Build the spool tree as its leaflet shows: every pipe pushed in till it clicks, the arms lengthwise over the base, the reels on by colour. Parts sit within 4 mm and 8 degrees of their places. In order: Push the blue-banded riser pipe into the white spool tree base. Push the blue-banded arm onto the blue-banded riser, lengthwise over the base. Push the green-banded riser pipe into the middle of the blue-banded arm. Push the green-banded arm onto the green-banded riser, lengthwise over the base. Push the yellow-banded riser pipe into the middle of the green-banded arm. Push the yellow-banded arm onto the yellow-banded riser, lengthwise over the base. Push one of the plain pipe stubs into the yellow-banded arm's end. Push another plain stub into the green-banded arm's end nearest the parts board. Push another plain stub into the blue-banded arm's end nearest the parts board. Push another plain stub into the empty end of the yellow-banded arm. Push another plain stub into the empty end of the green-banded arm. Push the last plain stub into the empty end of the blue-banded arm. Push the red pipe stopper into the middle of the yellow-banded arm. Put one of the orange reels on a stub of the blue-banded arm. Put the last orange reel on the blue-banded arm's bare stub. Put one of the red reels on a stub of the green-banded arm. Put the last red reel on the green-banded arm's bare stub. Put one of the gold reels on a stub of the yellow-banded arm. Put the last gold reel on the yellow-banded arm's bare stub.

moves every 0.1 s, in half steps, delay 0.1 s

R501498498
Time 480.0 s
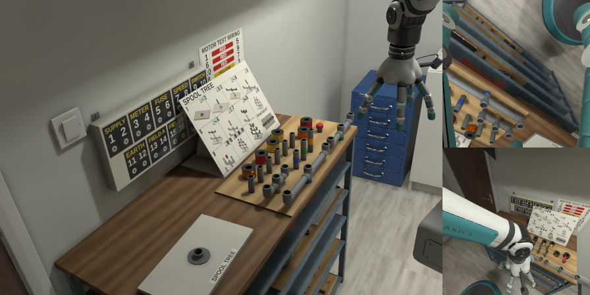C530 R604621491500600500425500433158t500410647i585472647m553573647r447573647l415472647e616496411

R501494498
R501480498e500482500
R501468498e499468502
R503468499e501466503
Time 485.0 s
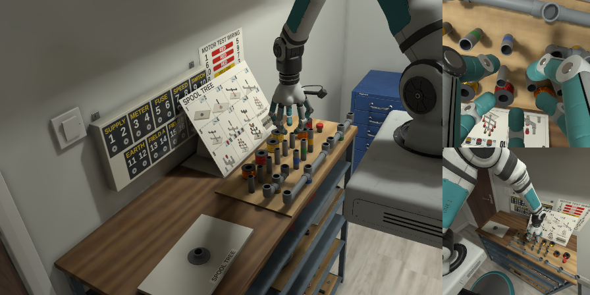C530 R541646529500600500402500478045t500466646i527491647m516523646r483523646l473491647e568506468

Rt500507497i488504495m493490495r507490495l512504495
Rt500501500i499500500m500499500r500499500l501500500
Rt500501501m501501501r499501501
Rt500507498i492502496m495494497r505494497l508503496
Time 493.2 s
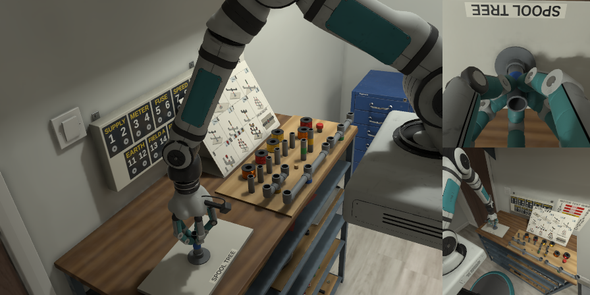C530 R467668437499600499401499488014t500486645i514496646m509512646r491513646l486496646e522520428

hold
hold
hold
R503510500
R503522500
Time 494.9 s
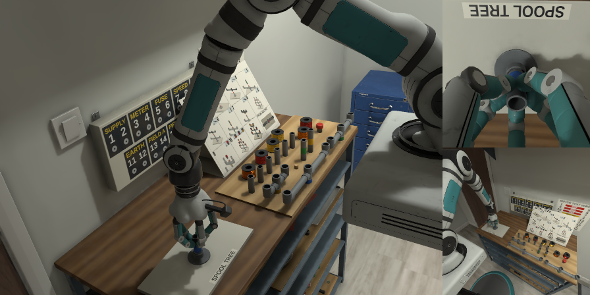C530 R467671437499600499401499488014t500486645i513495646m509513646r491513646l486495646e521522428

Rt500504498i493503497m496494497r504494497l507502497
Rt500499500i501500500m501500500r500500499l500500499
Rr500500499l500500499
Rt500500499i500500499m500500499r500500499l500500499
Rt500500499i500500499m500500499r500500499l500500499
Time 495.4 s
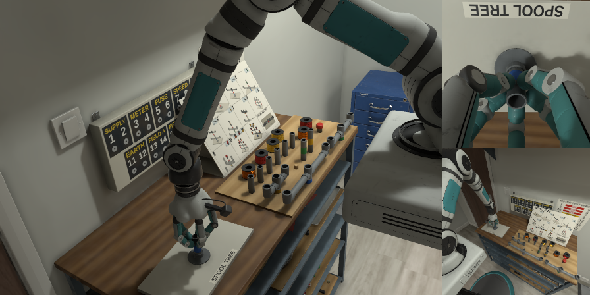C530 R467670437499600499401499488018t500484646i515494647m510514647r490514646l484494646e521521428

Rt500498499i501499499m501502499r499501499l499500499
Rl499500499
R504498502r499501500l499500500
Rt500500501i501500500
Rt500500501i502500501l498500501
Rt500499501i503500501m500500501
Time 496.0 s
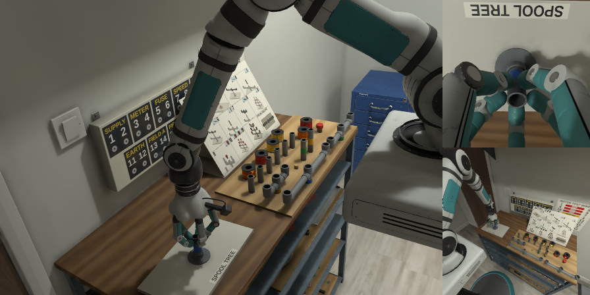C530 R467670437499600499401499488022t500482646i518493647m512516646r489516646l482494646e521521428

Rt500498501m500501501r499501501
R503496500t500497501i503500500m501502501r498502501l497499500
R503484500t500494501i506499500m503504500r496505501l494498500
R503470500t500491500i508498500m505507500r495507500l491497500
R506458503t500492500i508498500m505506500r495506500
R511452509
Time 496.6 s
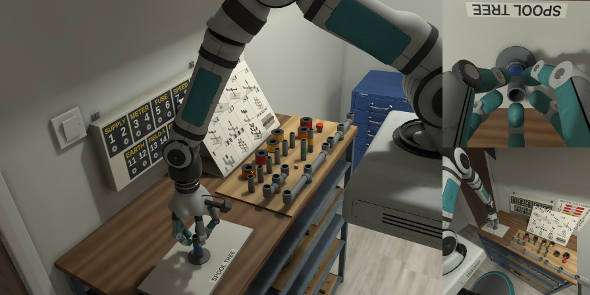C530 R467665438499600499401499488038t500473647i525492647m515522646r484522646l474491646e524517428

R529462522
R547476538500502500500
R564486553
R574490564
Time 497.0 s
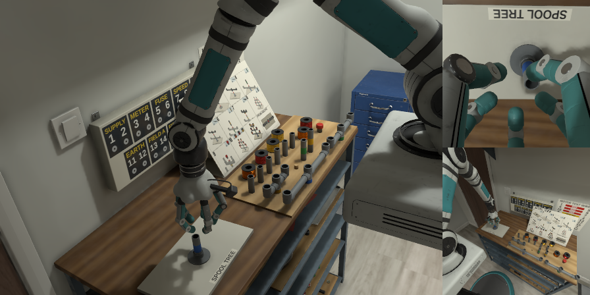C530 R474659444499600499401499489042t500471647i528491647m517523647r483523646l472491646e531511431

R579492569500502500500
R581492569
R581492569501502499500
R580492567
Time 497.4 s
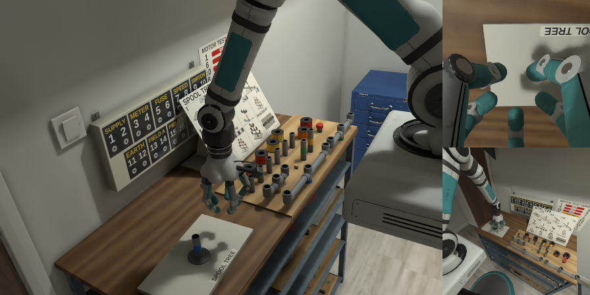C530 R491658459499600499401499490042t500471647i528491647m517523647r482523646l472491646e540506440

R580494567501502499500
R580494567
R581494569501502499500
R581492569501502499500
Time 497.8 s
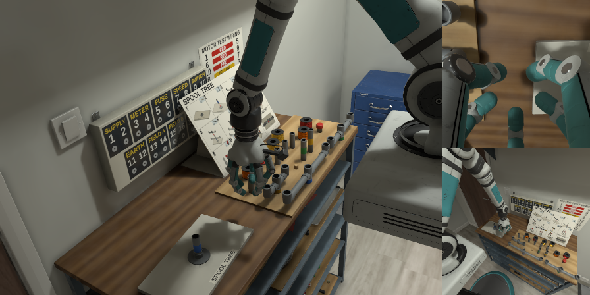C530 R509656474499600499400499491042t500471647i528491647m517523647r482523646l472491646e549503448

R580492567501502499500
R580492567501502499500
R580494567501504499500
R580494567
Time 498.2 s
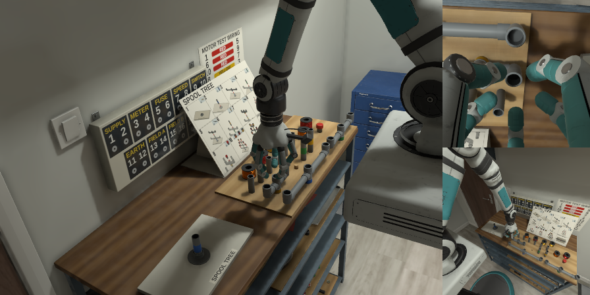C530 R526655489499600499400499493042t500471647i528491647m517523647r482523646l472491646e559502455

R580492567
R579492566501502499500
R572494562
R562496554
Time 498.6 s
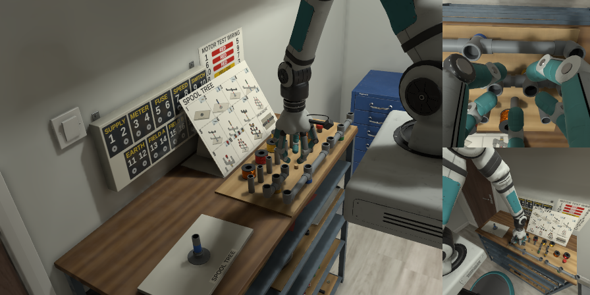C530 R543654503499600499400499494042t500471647i528491647m517523647r482523646l472491646e568502462

R546496540
R530496524
R515496510
hold
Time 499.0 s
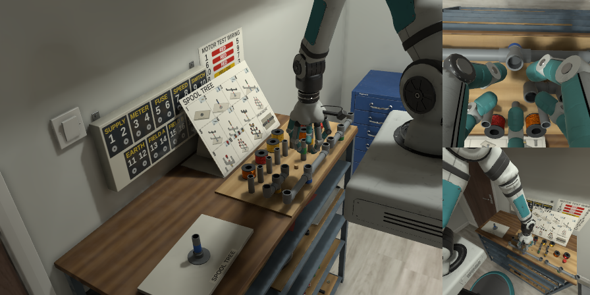C530 R552653511499600500400499495042t500471647i528491647m517523647r482523646l472491646e572502464

hold
hold
hold
hold
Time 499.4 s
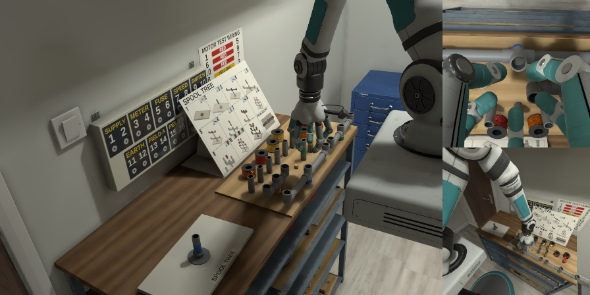C530 R552653511500600500400500494042t500471647i528491647m517523647r482523646l472491646e572502464

R500500497
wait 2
R501498499
hold
R501500499
R501510499
R501522499500502500500
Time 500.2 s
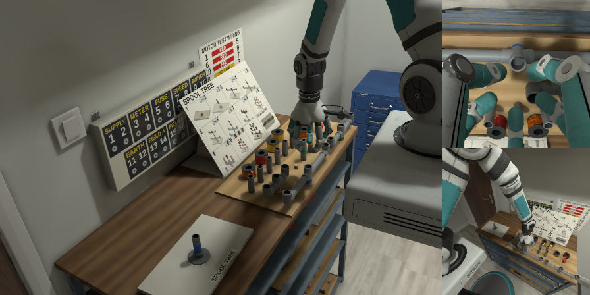C530 R552654511500600500400500495042t500471647i528491647m517523647r482523646l472491646e571503465

R500540497
R500554497500502500500
R501562499500502500500
R501558499
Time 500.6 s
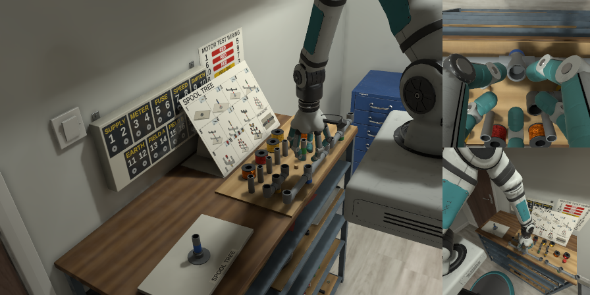C530 R552664511500600500400500496042t500471647i528491647m517523647r482523646l472491646e568510473

R501544499
R501528499
R501514499
hold
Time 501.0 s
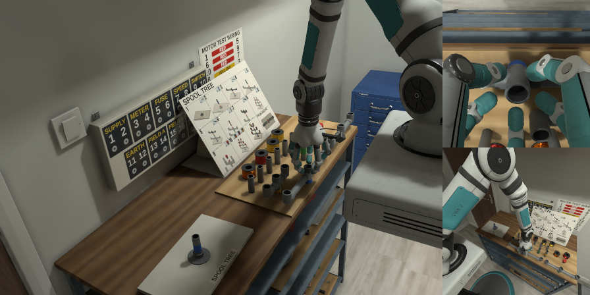C530 R552673511500600500400500496042t500471647i528491647m517523647r482523646l472491646e566515477

hold
hold
Rt500504500i497501500m498497500r502498500l503501500
Rt500505500i495501500m497496500r503497500l504502500
Rt500505500m497496500r503497500l504502500
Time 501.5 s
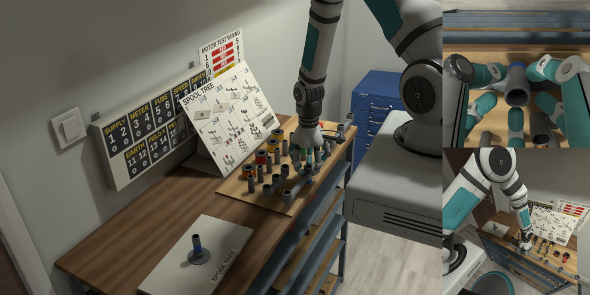C530 R551673511500600500400500496038t500474647i526492647m516522647r484522646l474491647e566515477

Rt500505500i495501500m497496500r503496500l505502500
Rt500505500i495502500m497496500r503496500l505501500
Rt500505500i495502500m497496500r503496500l505501500
Rt500505500i495502500m497496500r503496500l505501500
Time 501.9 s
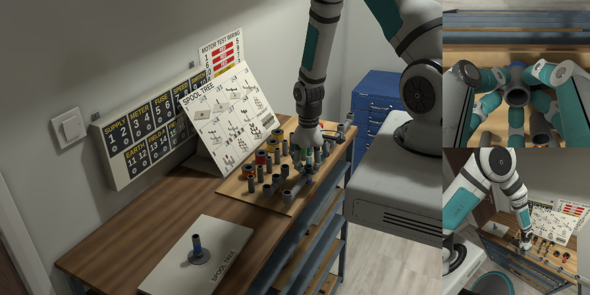C530 R551673511500600500400500496028t500479647i521493647m513518647r487518647l479493647e566515477

Rt500505500i495502500m498498500r503496500l505502500
Rt500500499i499500500m500500499r500499500l505502500
Rt500503499i497501498m498497498r501498499l502501499
R501500499t500510495i487504493m492488493r508490493l511504493
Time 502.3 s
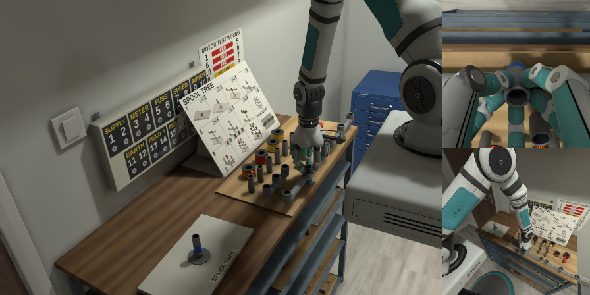C530 R551673511500600500400500496025t500481647i520494648m513517647r488517647l483494648e566515477

Rt500516491i478507486m486481487r513482487l519506487
Rt500515492i479506488m487482488r512483488l518506488
Rr512484489l517505489
R501490499t500513493i480506489l517505490
